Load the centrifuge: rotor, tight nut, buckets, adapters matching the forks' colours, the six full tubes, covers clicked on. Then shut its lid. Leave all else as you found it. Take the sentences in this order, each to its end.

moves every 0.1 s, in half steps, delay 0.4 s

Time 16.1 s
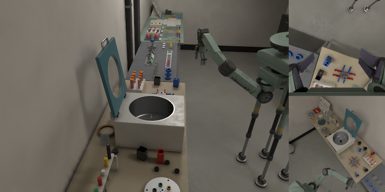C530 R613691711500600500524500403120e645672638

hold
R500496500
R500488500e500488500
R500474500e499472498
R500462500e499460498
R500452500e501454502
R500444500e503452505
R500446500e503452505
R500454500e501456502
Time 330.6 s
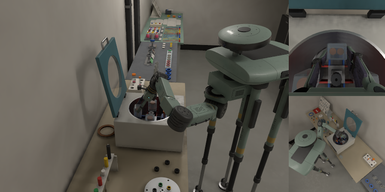C530 R492706564451587507512500599052e540660472

hold
hold
hold
hold
R498500501498500492500
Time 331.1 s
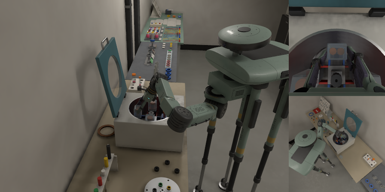C530 R492707564451587507512499599062e540660472

R496498500497500483500
R494498501497500476500
R495498499496500470500
R493498500496500465500
R493500500496500463500
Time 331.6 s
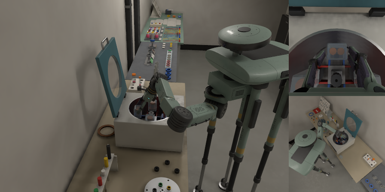C530 R492707564454588506512500599067e539659473

R494504501496500465500
R494506501497500467500
R494506501497500472500
R497506502498500480500
R498504501498500489500
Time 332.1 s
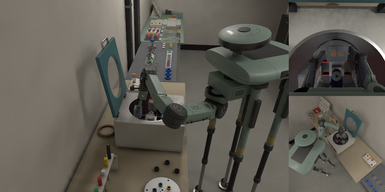C530 R490706564481598503512500599067e533660480

hold
hold
R500500500500500500473
hold
hold
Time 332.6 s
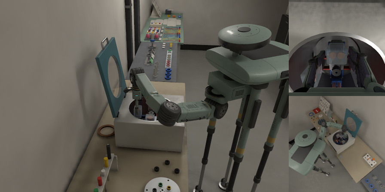C530 R489708565500600500513500599067e529661484

hold
hold
hold
hold
hold
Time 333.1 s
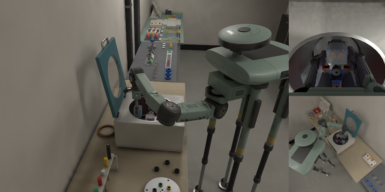C530 R489708565501600500513500599053e529661484

hold
hold
R500508500
R500516500
R500522500
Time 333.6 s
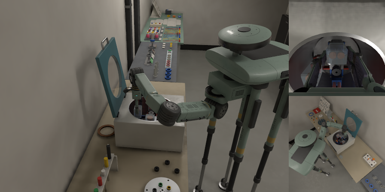C530 R489708565501600500513500599052e529661484

R500528500500500500500
R500528500
hold
hold
hold
hold
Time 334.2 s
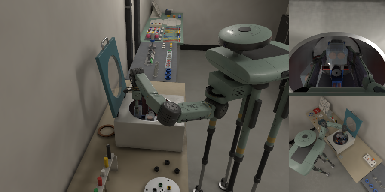C530 R489708564500600500513500599052e529661484

R500516500
R500506500e497508499
R500496500
R500488500
R500488500
hold
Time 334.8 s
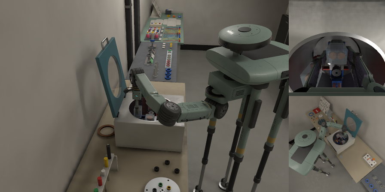C530 R489708564500600500513500599052e529662484

hold
R500496500
hold
hold
hold
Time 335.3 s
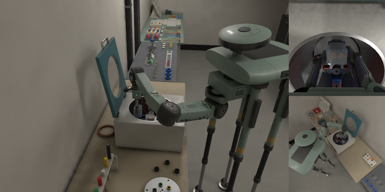C530 R489707564500600500513500599052e529661484

R500504500
R500508500
R500508500
hold
R500498500
hold
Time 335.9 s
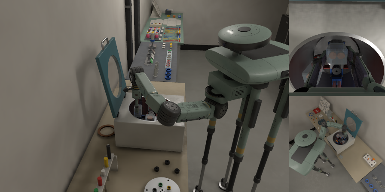C530 R489707564500600500513500599052e529661484

R500500500500500500515
R500500500
hold
hold
hold
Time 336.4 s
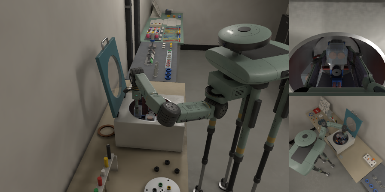C530 R489708564500600500513500599054e529662484

hold
R501476502
R509454507500498500500
R529440522498496501500
R554444540500494500500
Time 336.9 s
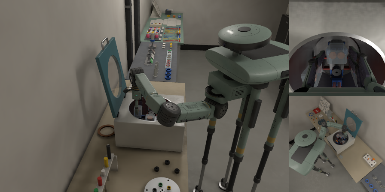C530 R489708564500600500513500599067e529662484

R572464555500492500500
R582484563500492500500
R587496567500492500500
R588500566502490499500e487480540
R588500566501490497500e483484545
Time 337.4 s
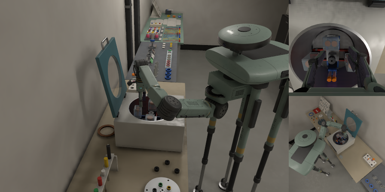C530 R499695572500600500508500600067e529653488

R587502567501490497500e470502555
R587500567500490500500e470500562
R589500568500490500500e468504572
R588500566502490499500e472504577
R585502566501492497500e478498581
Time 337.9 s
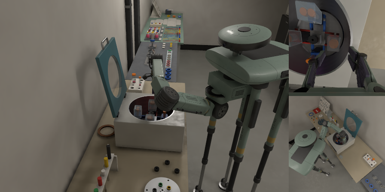C530 R522695589500600500500500600067e525648500

R585510566501492497500e477506590
R583520565502490499500e481506590
R573544557502490499500e479524587
R560568546500490500500e478540576
R544590534502492499500e481548558
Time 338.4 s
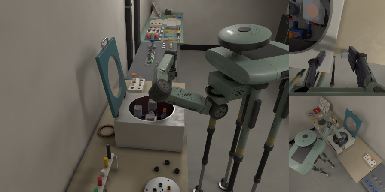C530 R545695606500600500491500600067e519648521

R530596524502494499500e487540540
R520588514502496499500
R510568508
R504542502
R500518500
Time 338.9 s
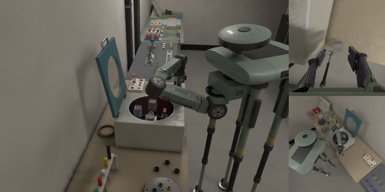C530 R560714617500600500483500599067e514656540

R500506500
hold
hold
hold
R503518498500498500500
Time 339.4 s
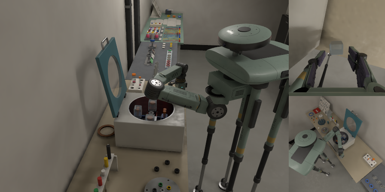C530 R561724618500600500483500598067e513660542

R509540499500496500500
R507554500
R504558500
R502554499
R502546499
R501526502
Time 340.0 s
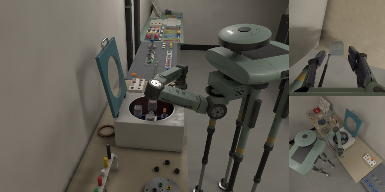C530 R563729618500600500481500598067e513662543

hold
hold
R499498498500500500473
hold
hold
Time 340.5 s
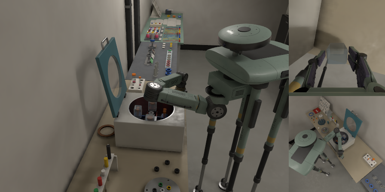C530 R563740618500600500481500598067e512666545

hold
hold
hold
hold
hold
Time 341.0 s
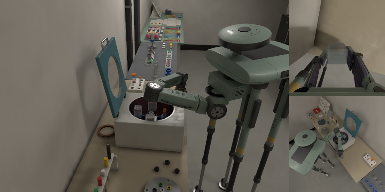C530 R563740618500600500481500598052e512666544

hold
hold
R500476500e501496497
R499446498
R497418495500502500500
R496402489498504501500
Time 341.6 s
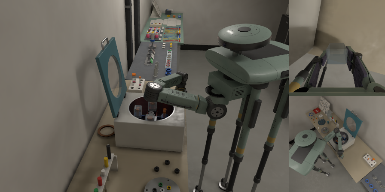C530 R563740618500600500481500598052e512666544

R493390484498506501500
R490386480500508500500e512462470
R489388478499508498500e512466470
R490392476499508498500e512468474
R486394464498508501500e512470465
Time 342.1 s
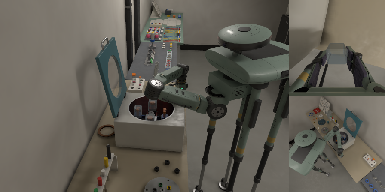C530 R562719616499600500483499599052e514657539

R480402451498510501500
R471426431497512499500
R462448413497512499500
R456470403500512500500e514520394
R455482397500512500500e529514380
